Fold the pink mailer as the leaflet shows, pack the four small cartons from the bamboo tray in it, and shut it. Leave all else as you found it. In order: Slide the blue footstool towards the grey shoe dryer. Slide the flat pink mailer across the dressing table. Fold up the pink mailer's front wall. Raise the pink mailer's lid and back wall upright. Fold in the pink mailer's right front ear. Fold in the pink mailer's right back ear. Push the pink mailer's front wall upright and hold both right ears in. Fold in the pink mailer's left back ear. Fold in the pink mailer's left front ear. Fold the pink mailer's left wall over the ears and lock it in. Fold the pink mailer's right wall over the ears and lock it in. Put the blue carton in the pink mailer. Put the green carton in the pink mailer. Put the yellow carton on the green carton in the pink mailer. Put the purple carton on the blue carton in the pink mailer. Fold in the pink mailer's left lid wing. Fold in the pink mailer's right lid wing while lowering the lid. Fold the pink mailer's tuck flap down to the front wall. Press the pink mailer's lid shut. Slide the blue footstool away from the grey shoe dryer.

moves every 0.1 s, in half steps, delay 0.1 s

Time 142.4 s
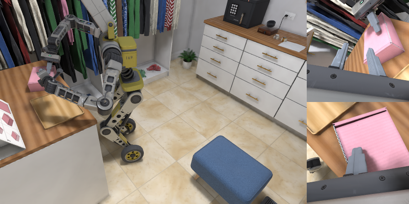C539 R331687549488576436403478492026e348636655 L343668515442512581532595508040e443681458

R516430538500500500533
R525438556e530474557
R530448569e536482568
R533454575e541492573
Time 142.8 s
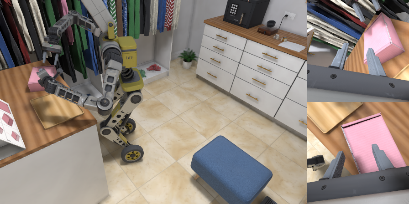C539 R335675558488576436403478493059e352632663 L343668515442512581531595508040e443681458

R531456573e542498569
R527462562
R522470547
R513486526
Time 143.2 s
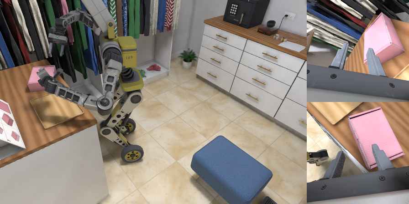C539 R342665573488576436403478493059e362631679 L343668515442512581531595508040e443680458

hold
hold
hold
hold
hold
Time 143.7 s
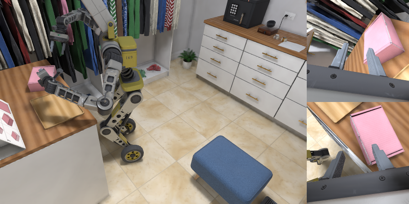C539 R342665574488576436403478492059e363631680 L343668515442512581531595508040e443680458

B498500500
B493500501
B486500503
B478500504
B471500506
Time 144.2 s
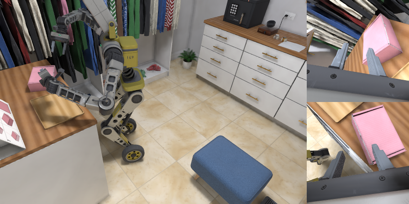C539 R345665575488576436403478492059e365631680 L345668515442512581532595508040e446680458

B464500507
B457500508
B451499509
B446499511
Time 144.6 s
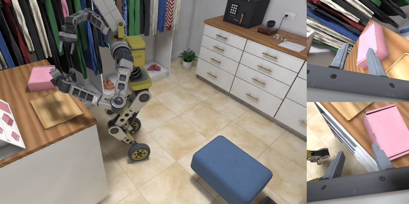C539 R362665577490576436403478490059e382631684 L364668517440512579531595509040e469680464

B441499512
B437500512
B434499512
B431499513
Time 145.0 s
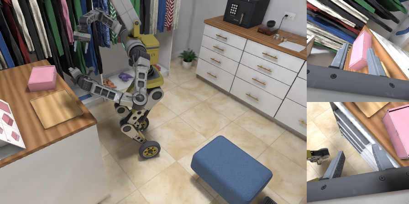C539 R384665581492576435403478487059e398631687 L388668521438512577531595510040e491680470

B429499514
B427499514
B427499514
B428499514
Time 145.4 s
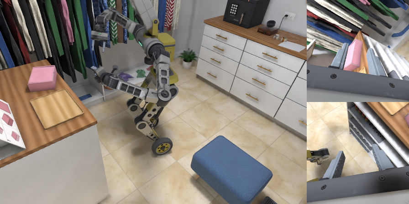C539 R413665587494576435404478483059e423631694 L419668528435512575530595511040e525680481

B429499514
B431499514
B434499513
B438500512
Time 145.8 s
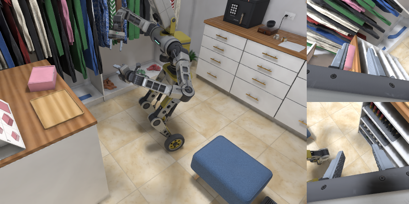C539 R443665594497576435405478479059e448631702 L451668535432512572530595513040e558680493

R498500500 B442500511
B446500510
B452499509
B458499508
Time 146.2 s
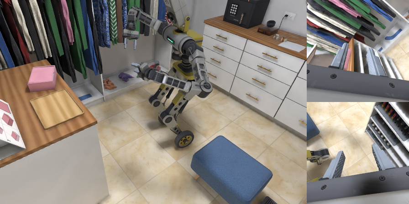C539 R467665601499576435406478476059e468631709 L477668543429512570529595514040e586680504

B465500507
B471500506
B479500504
B486500503
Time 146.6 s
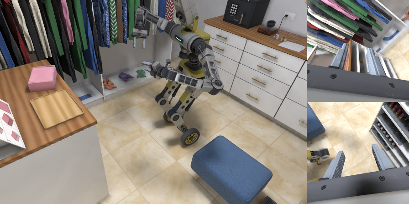C539 R482664606501576435406478474059e481631714 L494668548428512568529595514040e603680511

B493500501
B494500496
B487500485
B474501472
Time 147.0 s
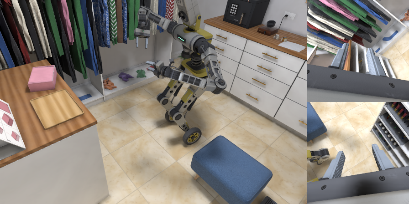C539 R485665608501576435406478474059e485631716 L497668550428512568529595514040e607680513

B461501460
R503498504 L503498504 B451502450
B444503441
L500498502 B439504435
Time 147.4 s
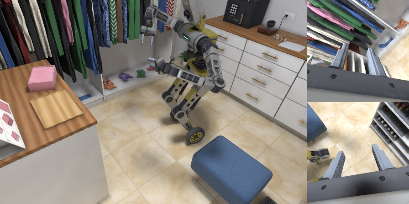C539 R499665629492576435403478486059e518632738 L503669569437512577531595510040e607680519

B435504432
L500500500 B434504431
B436504431
R500500500 B440504435
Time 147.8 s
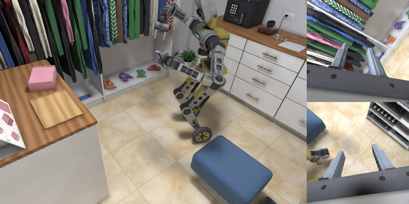C539 R522665653481576438402478504059e554632755 L515668594452512587532595505040e608680525

B445503441
B453502450
B462502460
B473501472
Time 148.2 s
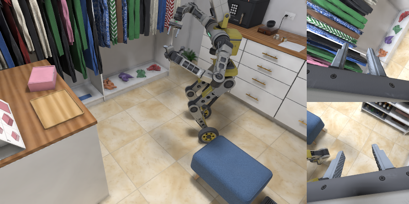C539 R551664674469576442405478522059e605632769 L532668617470512595532595498040e610680532

R497502496 L499502496 B485500484
B494500492
B491500489
B479500478
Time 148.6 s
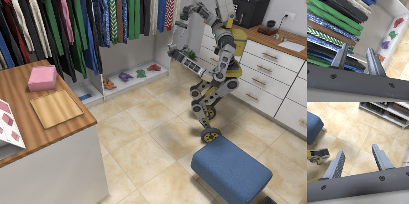C539 R557665678466576444406478527059e613631770 L537668621474512596532595497040e611680533

B466501464
R504496501 L504496501 B455502452
B446503443
R502498502 L500498502 B439503436
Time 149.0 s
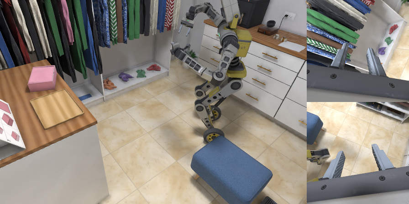C539 R576665687460576448410478537059e649631771 L549669633486512598532595493040e613680538

L502498502 B436504432
B435504430
B435504430
B438504433
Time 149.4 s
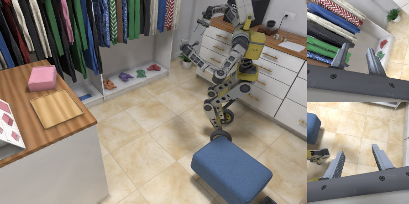C539 R613665697450576457419478555059e702632765 L576668651506512599530595487040e618681544

B444504439
B452503448
B461502458
B472501469
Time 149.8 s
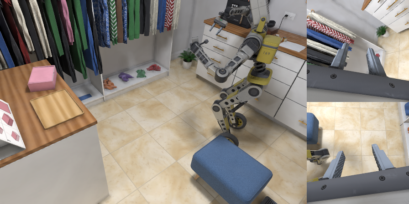C539 R642664699444576466429478567059e734632755 L598668659521512597527595482040e622680547

L498502498 B484500482
R496502499 L496502499 B494500495
B499500506
L498500498 B498500514
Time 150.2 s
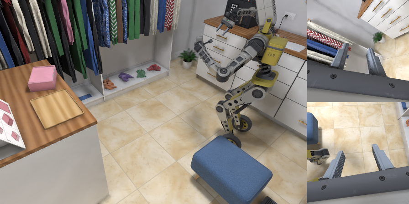C539 R653664699442576469433478571059e748632749 L606668662527512595526595481040e624680548

B496499522
B493499529
R498500498 L500500498 B491500537
B490500544
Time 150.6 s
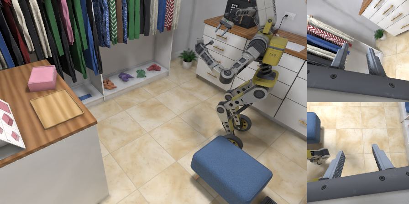C539 R649665693445576465428478566059e738631749 L605668652520512597527595482040e634680538

B489500551
B487499557
B486499562
B485499567
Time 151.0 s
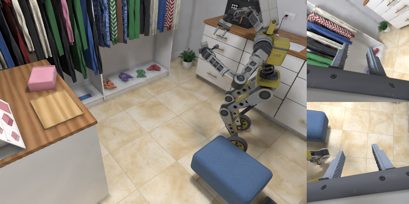C539 R644665680450576458420478556059e726631748 L606668633507512599530595486040e648680526

L500500500 B484499572
B483499577
L502500498 B483499580
R500500500500498500500 B482499582
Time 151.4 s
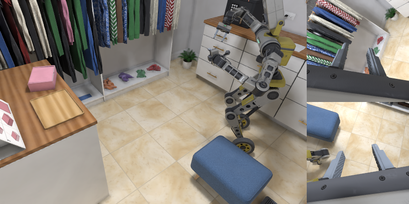C539 R640665655462576447409478535059e700631741 L615668601483512598532595494040e686680505

B482498583
B482498584
R500500500 B482499584
B482499583
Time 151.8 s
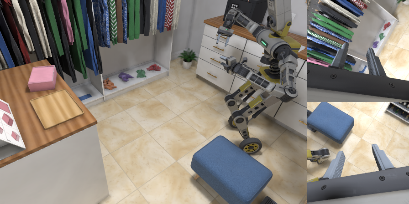C539 R641665633475576440403478513059e684631731 L629668574462512592533595501040e714680497

B482499582
B482498580
B483499577
B484499573
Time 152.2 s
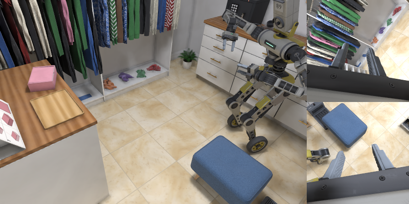C539 R650665606492576435403478486059e663631710 L654668547438512578531595510040e761680496

B485499568
L498500502 B486499563
B488499558
B489499552
